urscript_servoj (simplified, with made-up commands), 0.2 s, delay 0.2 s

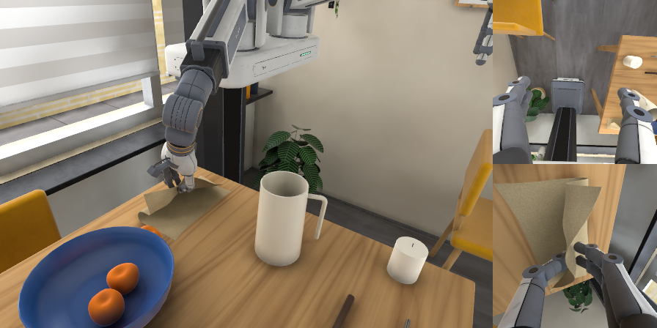R joints 67 67 51 -14 -85 118, 138 -526 793, -34 18 -92, -94 0 35, 0, tips 0 -10 147, 12 6 148, -12 8 148. L joints -22 104 264 0 -104 112, 666 -80 1126, 0 0 -100, 0 -100 0, 126, tips 0 75 145, 12 -74 147, -12 -74 147. Torso joints 693. Camera 646 -978 1243, -48 72 -50, 82 57 3
right: servoj([1.1673, 1.1712, 0.051, -0.2454, -1.4845, 2.0681])
right: rq_move(255)
right: set_thumb([0.000, -0.010, 0.147])
right: set_index([0.012, 0.006, 0.148])
right: set_middle([-0.012, 0.008, 0.148])
left: servoj([-0.3849, 1.8192, 0.264, -0.0008, -1.8199, 1.9562])
left: rq_move(0)
left: set_thumb([0.000, 0.075, 0.145])
left: set_index([0.012, -0.074, 0.147])
left: set_middle([-0.012, -0.074, 0.147])
set_torso([0.693])

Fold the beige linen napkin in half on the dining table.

right: servoj([1.0420, 1.1224, 0.092, -0.3030, -1.5299, 2.2184])
right: set_thumb([0.000, -0.001, 0.143])
right: set_index([0.012, -0.001, 0.145])
right: set_middle([-0.012, 0.002, 0.145])
